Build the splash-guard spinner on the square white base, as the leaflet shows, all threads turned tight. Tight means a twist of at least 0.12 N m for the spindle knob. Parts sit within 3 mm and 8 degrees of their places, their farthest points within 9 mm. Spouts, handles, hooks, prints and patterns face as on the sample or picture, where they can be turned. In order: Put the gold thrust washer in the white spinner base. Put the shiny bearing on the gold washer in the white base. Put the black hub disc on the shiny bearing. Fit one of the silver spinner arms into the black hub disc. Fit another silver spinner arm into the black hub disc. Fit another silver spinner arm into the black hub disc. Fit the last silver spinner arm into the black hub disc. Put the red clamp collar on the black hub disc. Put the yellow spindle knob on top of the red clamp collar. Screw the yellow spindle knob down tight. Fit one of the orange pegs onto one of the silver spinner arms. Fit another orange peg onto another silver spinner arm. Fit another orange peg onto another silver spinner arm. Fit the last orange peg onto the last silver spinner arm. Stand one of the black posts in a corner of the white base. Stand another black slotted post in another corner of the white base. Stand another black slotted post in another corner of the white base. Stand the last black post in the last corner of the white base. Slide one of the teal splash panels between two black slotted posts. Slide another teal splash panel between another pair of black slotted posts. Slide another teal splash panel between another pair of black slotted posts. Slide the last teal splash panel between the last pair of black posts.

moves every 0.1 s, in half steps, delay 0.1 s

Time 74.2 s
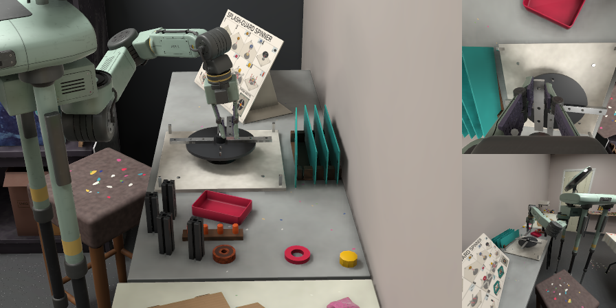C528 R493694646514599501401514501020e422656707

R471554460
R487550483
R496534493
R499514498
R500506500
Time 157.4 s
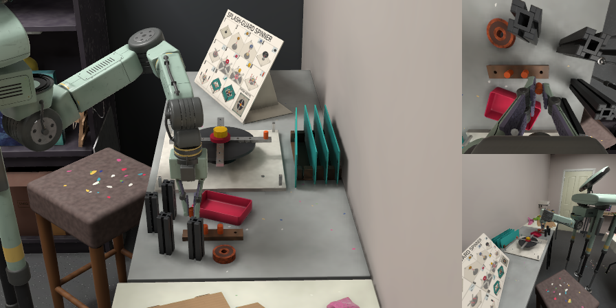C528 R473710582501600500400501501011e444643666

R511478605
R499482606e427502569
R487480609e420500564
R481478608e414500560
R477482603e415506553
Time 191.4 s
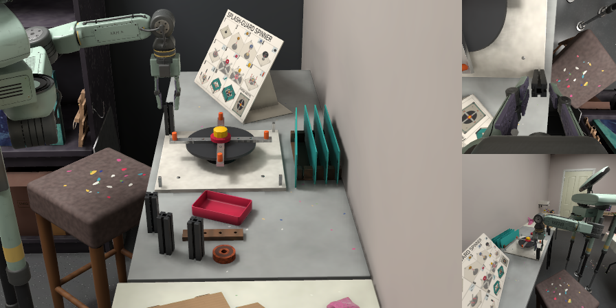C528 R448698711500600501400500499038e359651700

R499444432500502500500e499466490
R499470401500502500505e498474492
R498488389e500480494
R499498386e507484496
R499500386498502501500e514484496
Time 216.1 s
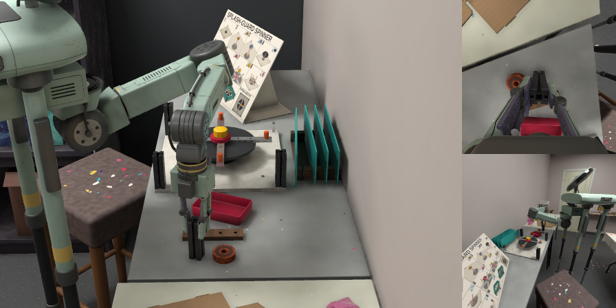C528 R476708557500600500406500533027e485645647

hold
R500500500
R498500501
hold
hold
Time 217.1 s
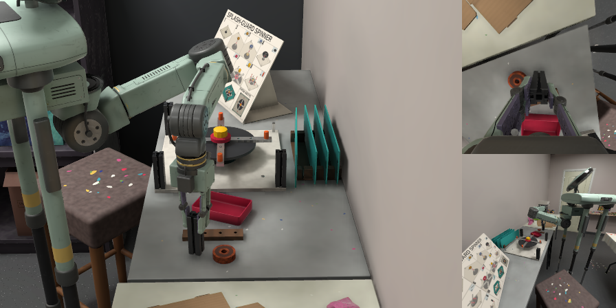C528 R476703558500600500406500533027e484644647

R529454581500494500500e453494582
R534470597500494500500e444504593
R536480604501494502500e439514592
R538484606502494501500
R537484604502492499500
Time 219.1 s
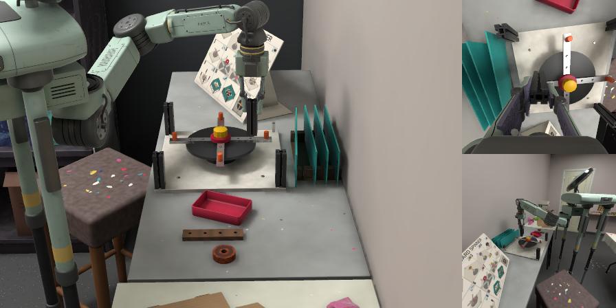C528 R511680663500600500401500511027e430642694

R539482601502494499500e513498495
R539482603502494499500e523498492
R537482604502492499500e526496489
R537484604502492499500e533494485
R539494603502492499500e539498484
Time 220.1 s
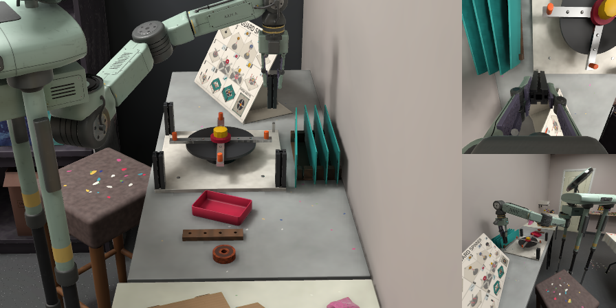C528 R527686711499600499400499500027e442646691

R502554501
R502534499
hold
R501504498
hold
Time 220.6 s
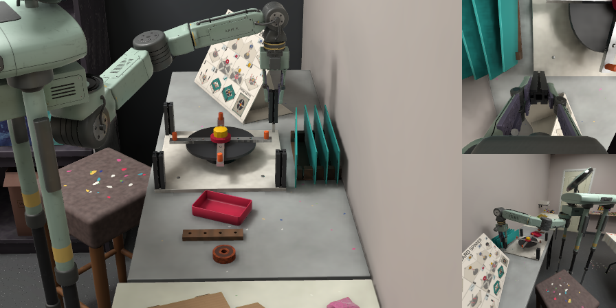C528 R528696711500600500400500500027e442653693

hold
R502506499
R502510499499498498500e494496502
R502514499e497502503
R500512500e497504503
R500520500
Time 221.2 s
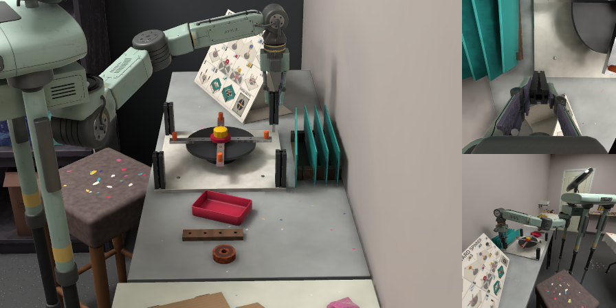C528 R528698711500600500400500500027e441653693

R500524500
R500530500
R500534500
R500536500
R500536500
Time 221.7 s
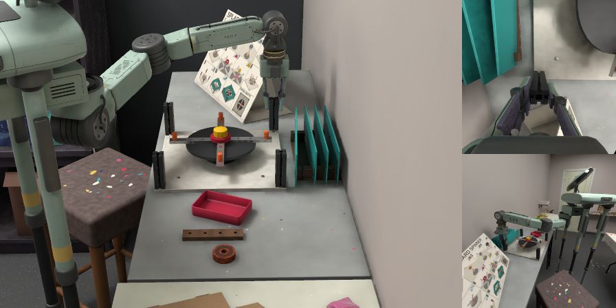C528 R528703711501600500400501499027e441656694

R500532500
R500538500
R500540500
hold
hold
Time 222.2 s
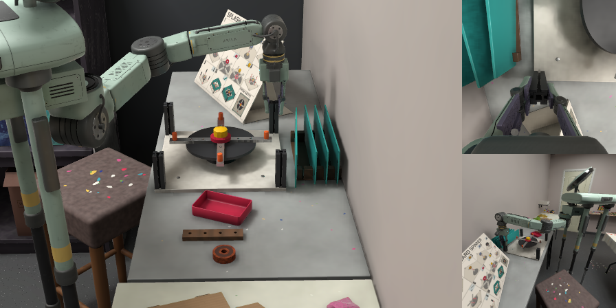C528 R528705711502600501400502499027e440658694

R500530500
R500518500
R500508500500500500500
R500498500e494490500
R500496500
hold
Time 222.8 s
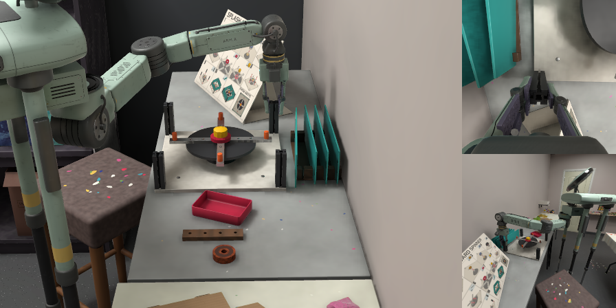C528 R528705711502600501400502499027e440657694

hold
R500496500500500500511
hold
hold
hold
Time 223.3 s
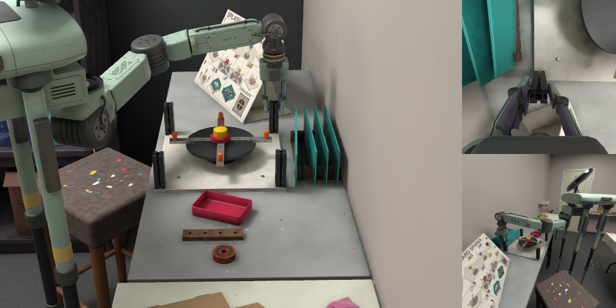C528 R528704711502600501400502499036e440656694

R500498500
R500484500
R499464498
R502436493
R505420480500500500477
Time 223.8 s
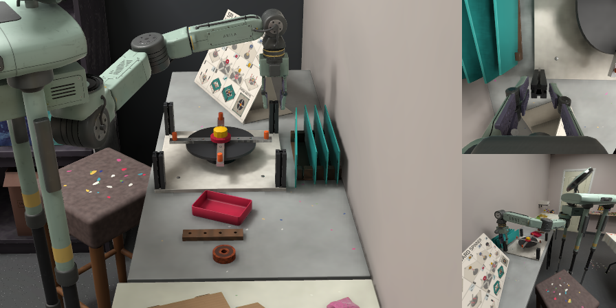C528 R528700711502600501400502499038e440655694

R515430448500504500500e516460483
R523458415500506500500e521472484
R530480395501506502500e528486482
R531492391499506502500e532490479
R531494389498508501500
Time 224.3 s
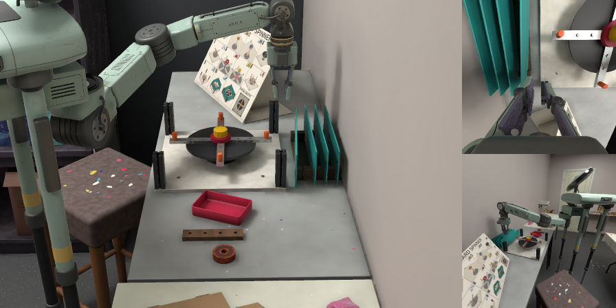C528 R535687690501600501400501503015e446647689

R529498391498508501500
R528514402500506500500
R526530417498504501500e531512484
R516538450e516510492
R507538478498502501500e506516500
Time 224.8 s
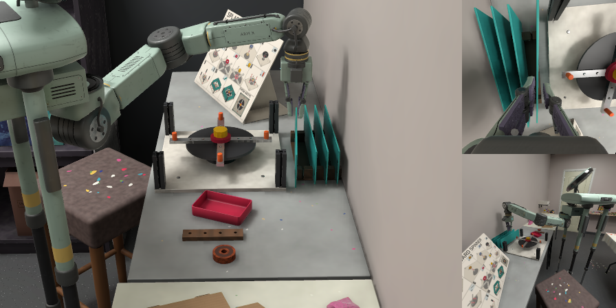C528 R541690668501600500400501508015e453648685

R499524496
R500510500
hold
hold
R501512502
R501526502
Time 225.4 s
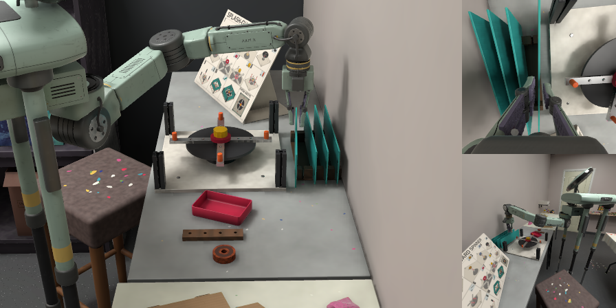C528 R542694667501600500400501509015e454650685

R500542500
R500550500
R500544500
R500532500500500500485e501506502
R500516500
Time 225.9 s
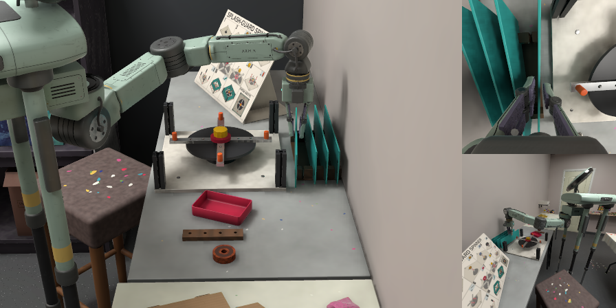C528 R542704667500600499400501509015e454656687

hold
R500502500
hold
hold
hold
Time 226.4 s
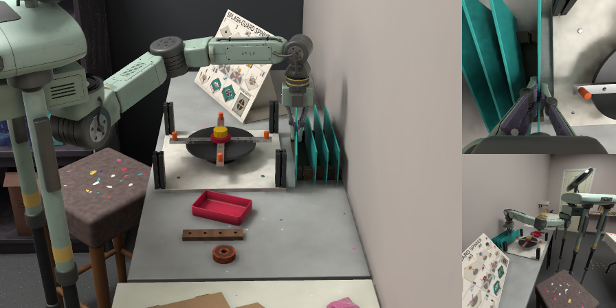C528 R542706667501600500400501509004e454655687

hold
R500490500
R500478500
R500460500
R500450500
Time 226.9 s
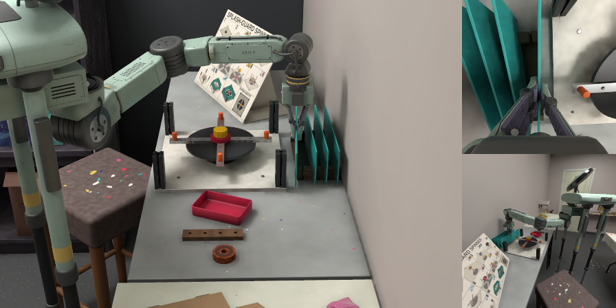C528 R542703667501600499400501509003e454654686

R500448500
R500458500
R500476500
hold
hold
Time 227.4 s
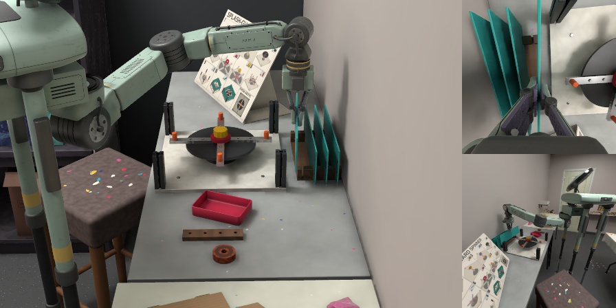C528 R542694667501600499400501509003e455650685

hold
hold
R500484500
R500462500
R500432500e504460484
R494412502e502452483
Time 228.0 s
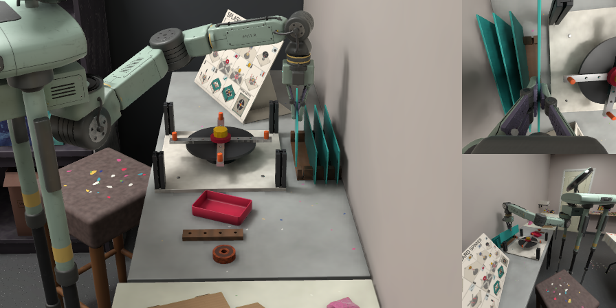C528 R542686667501600499400501509003e455647683

R471412508502494499500e481454497
R444432517500490500500e455464516
R436470523500488500500
R443506521498490501500
R466526511498494501500
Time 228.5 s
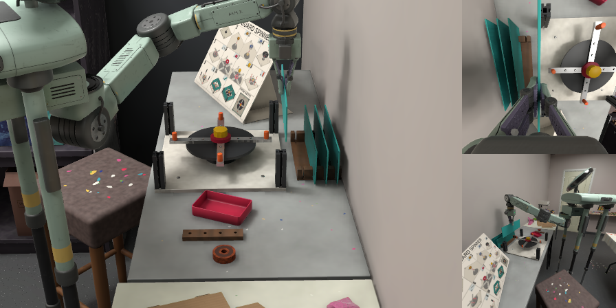C528 R531673670501600500400501502003e448639685

R486526504
R498516501
R502506499
hold
hold
R499504498502500501500
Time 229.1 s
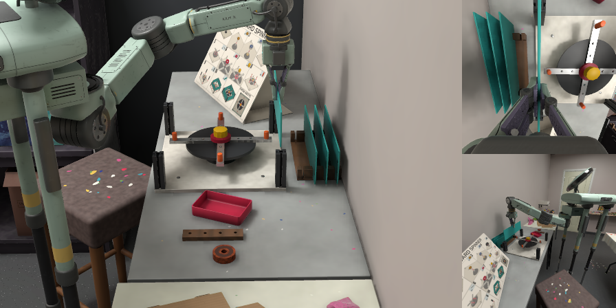C528 R529677671501600499400501500003e443642689

R499508496504500501500
R499512498
R500512500
R501514502498500501500
R501516502498500501500
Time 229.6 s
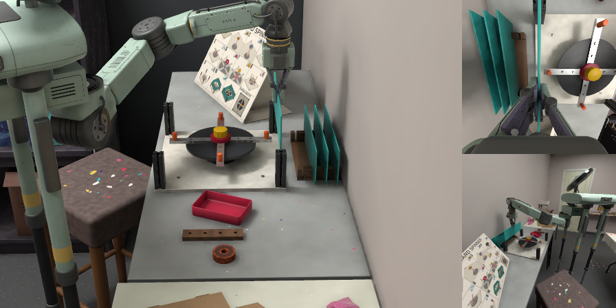C528 R528679671501600500400501500003e443643689

R501514502
hold
hold
hold
R499516498
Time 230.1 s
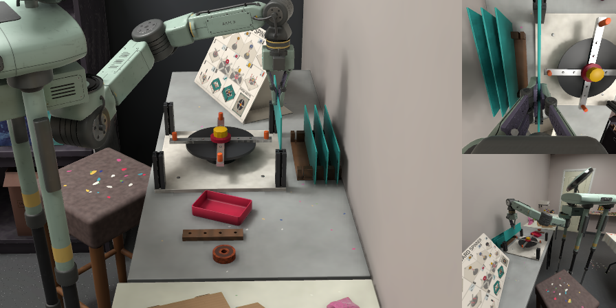C528 R528681671501600499400501500003e443644690

R499532498e495508505
R502550499e496516507
R501560498e496526509
R501566496e497534511
R501570496e497536511
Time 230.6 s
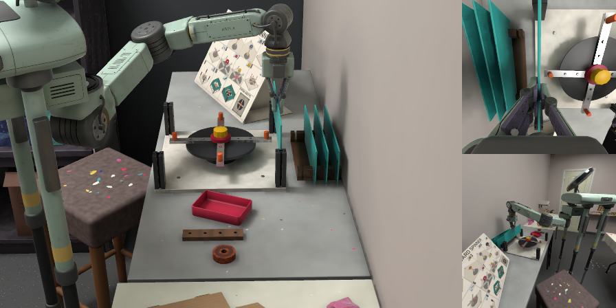C528 R528689671501600500400501500003e442648692

R501570496e498532509
R501570496e498528507
R501558496e500528506
R499548498e499520504
R500540500e499518504
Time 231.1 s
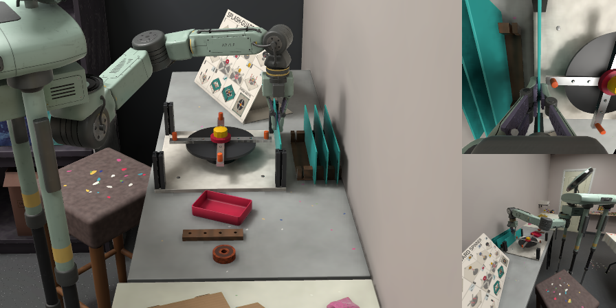C528 R528701671501600500400501500004e441654693

R500534500
hold
R499528498
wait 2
R499522498
R499516498
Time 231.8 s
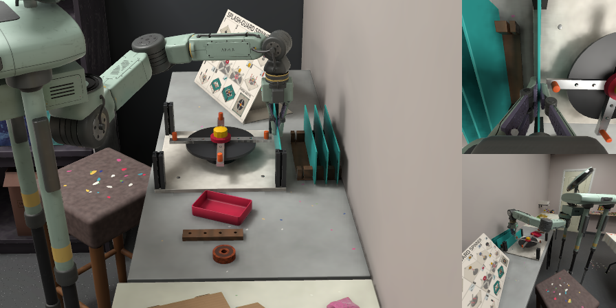C528 R528704671502600499400502500003e441655694

R500508500500500500500
R500504500500500500510
R500502500500500500506
hold
hold
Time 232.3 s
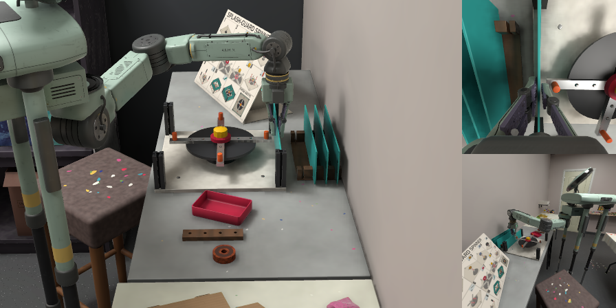C528 R528705671501600499400501500012e441656694

R500498500
R500484500
R502466499
R508438498e510468489
R520422499e522458480
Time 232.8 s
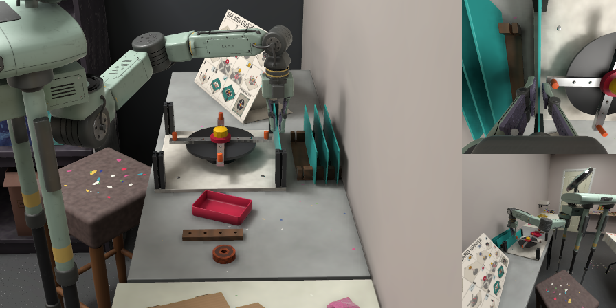C528 R529698671502600499400502500012e442653693

R553432498e552464464
R586464496501500502503e583480445
R600496497e593494436
R594514496502500501500
R560528499
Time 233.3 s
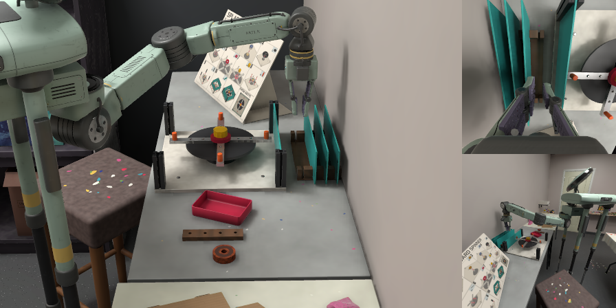C528 R546689671500600499400500500015e456647683

R527534499
R509526502
hold
hold
hold
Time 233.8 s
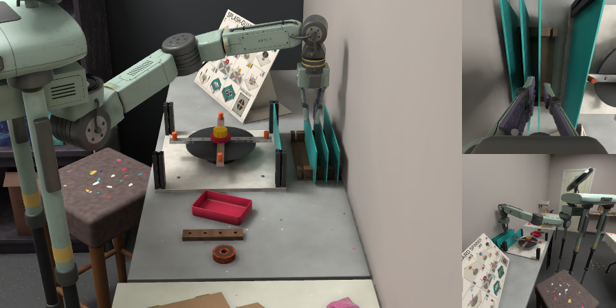C528 R552694671500600500400500500015e464650678

R500514500
R500528500
R500544500
R500550500e494520510
R498544501
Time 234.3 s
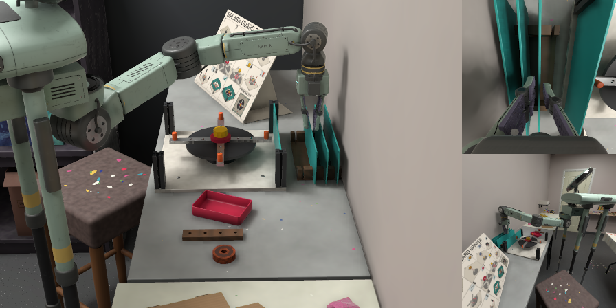C528 R552701671500600500400500500015e463653679

R498528501500500500485
R500516500
hold
hold
R500500500
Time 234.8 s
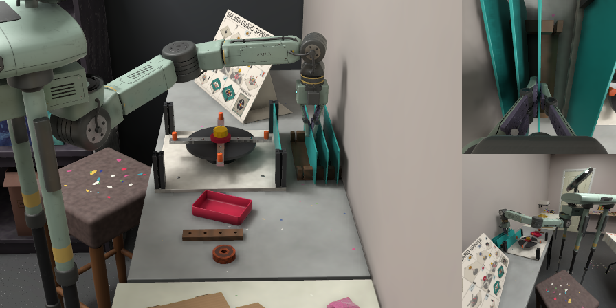C528 R552706671500600500400500500004e463656680

hold
hold
hold
hold
R500484500
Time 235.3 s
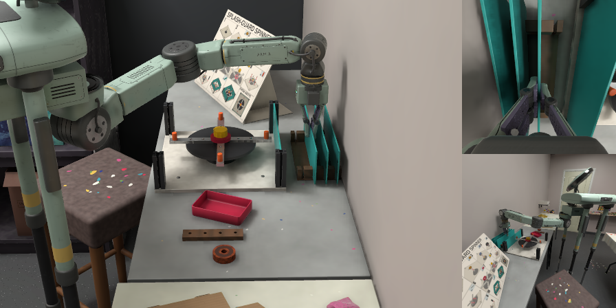C528 R552706671500600500400500500003e463656680

R500462500
R500432500
R500410500e506452482
R500394500e508444475
R498394501e509446471
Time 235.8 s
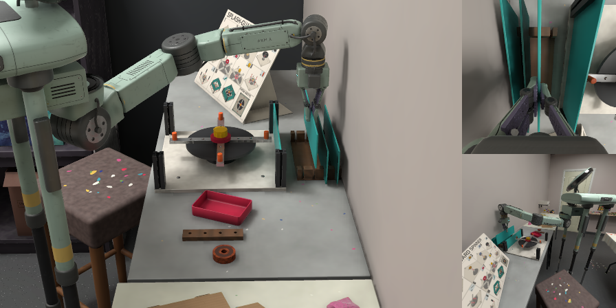C528 R552688671500600500400500500003e464647677

R493410504500498500500e503456479
R484432510500492500500e494466491
R472454520500480500500
R461472527501470502500
R453484533501462502500
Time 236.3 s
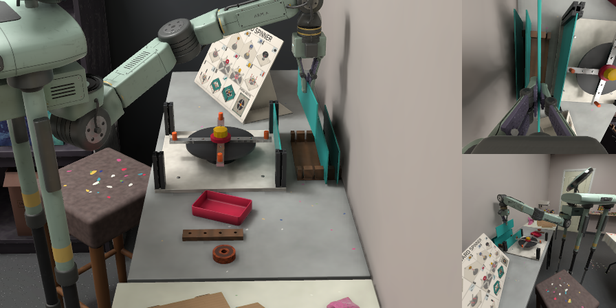C528 R548672674501600500400501490003e463640675

R447490535500462500500
R445496535500462500500e444492537
R443496536500460500500e443492536
R443496536499460502500e445488529
R446496537498462501500
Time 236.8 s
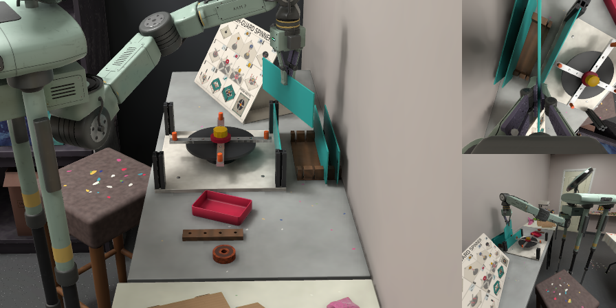C528 R532670683500600500411501454003e446637685

R446496537498462501500
R445494535500460500500
R445494535501460502500
R445496535501462502500
R446496537498462501500e446490514
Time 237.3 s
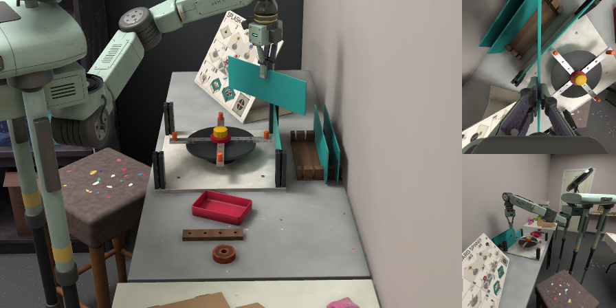C528 R518669692500600500433500426003e432636691

R446496537500460500500
R445496535500460500500
R447496535501462502500
R445496535499462502500
R445496535498462501500e448490505
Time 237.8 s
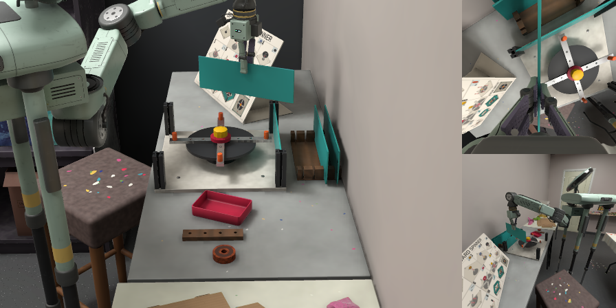C528 R505668701500600500459500409003e420635694

R445496535500460500500e445488502
R449496534500462500500e452490500
R454504531500462500500e457496501
R461512527500466500500e463500501
R470532520501478502500e470510506
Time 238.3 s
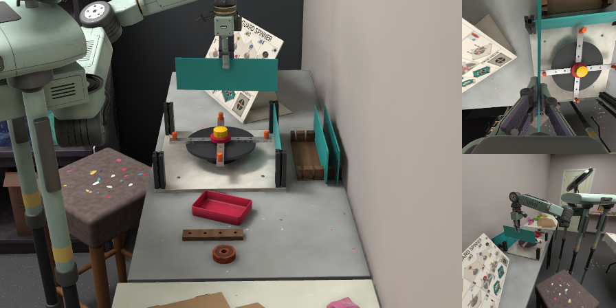C528 R492668709501600500493500400003e407633694

R481546513e475520509
R491542506
R498528501
R500514500
R500504500
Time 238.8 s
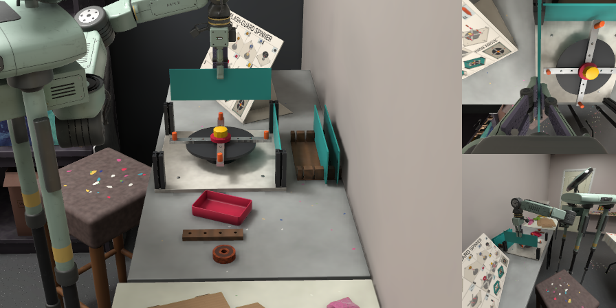C528 R488677711500600500500500400003e402637696

hold
hold
R498504501499500496500
R496510501
R496514501
R500514500
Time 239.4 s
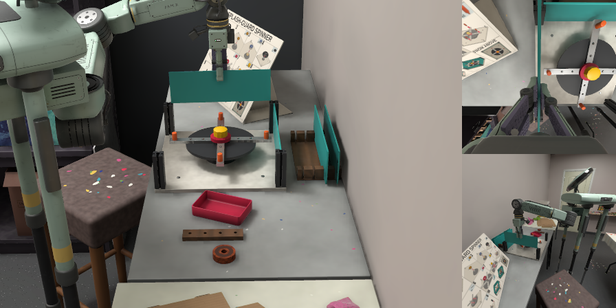C528 R488679711502600500500500400003e400638696

R502516499501500502500
R502516499
R502514499
hold
R499508502500500500500
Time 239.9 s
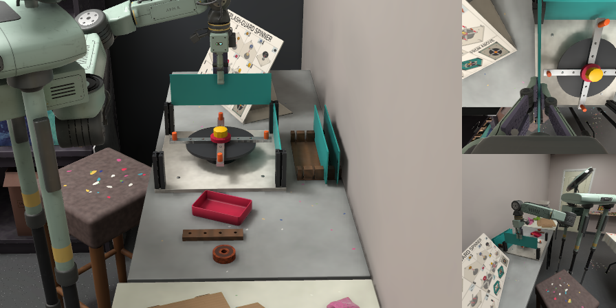C528 R488681711501600500500500400003e401639697

hold
R498506501
R498518501
R498532501e495510503
R498550501e489516505
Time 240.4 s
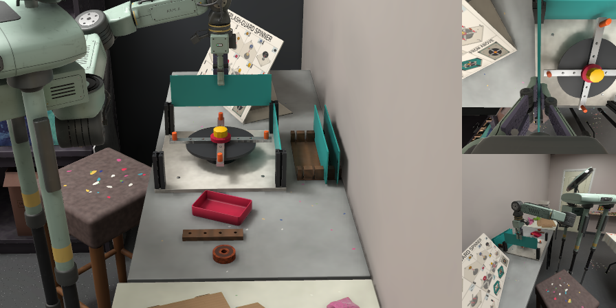C528 R488683711501600500500500400003e401640697

R500562500
R496570501
R497574503
R497578503496500501500
R497574503e490534509
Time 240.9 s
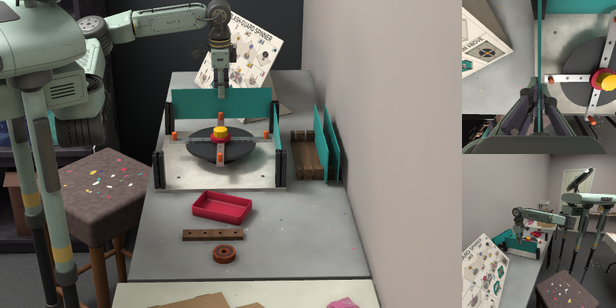C528 R489694711500600501500501400003e400644698

R496562501e491526506
R496554501e495522505
R502544501
R498538501
hold
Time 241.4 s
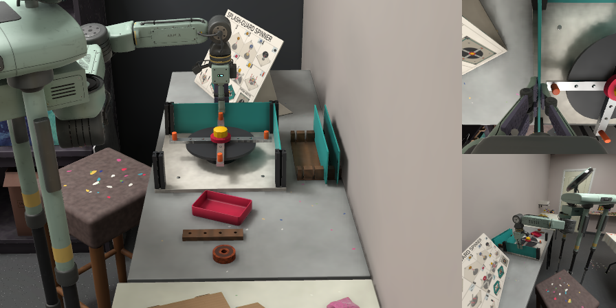C528 R489705711500600500500500400003e399649700

R498526501
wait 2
R498520501
R498514501
R500508500500500500500
R500504500500500500510
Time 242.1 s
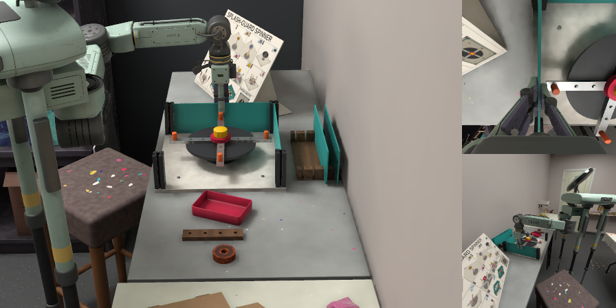C528 R489705711501600500500500400003e399650700

R500502500500500500506
hold
hold
R500498500
R500484500
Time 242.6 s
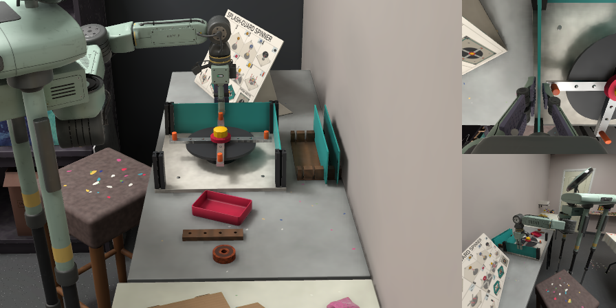C528 R489705711501600501500501400012e399650700

R500466500
R503444497e506468492
R509432494500502500500e514462490
R520440489500512500500e523470492
R532462481500524500503
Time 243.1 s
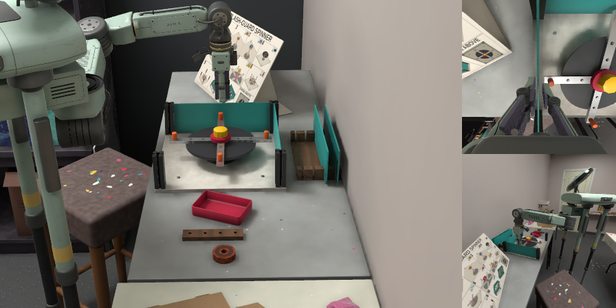C528 R490693710501600501499501400012e400644698

R547480473500532500500
R554488469502534501500
R557494466502536499500
R559496466502538499500e556498494
R561498465502540499500e558498491
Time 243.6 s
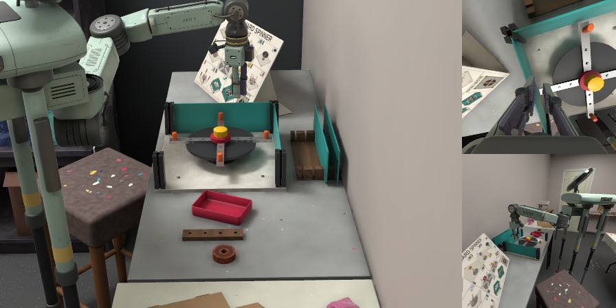C528 R504688702501600501466501406015e415643698

R561498465502538499500e560502491
R559498464502538499500e555504490
R559498464501538498500e555502488
R559498466499538498500
R559498466499538498500
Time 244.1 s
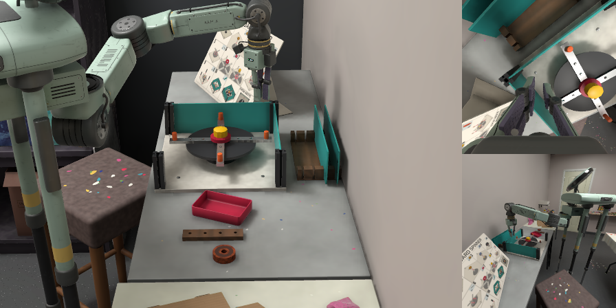C528 R520688693502600502436503423015e430644695

R561498465502538499500
R559498464501538498500
R559496464501538498500e556500475
R561496465501538498500e555498471
R561496465501538498500e556500469
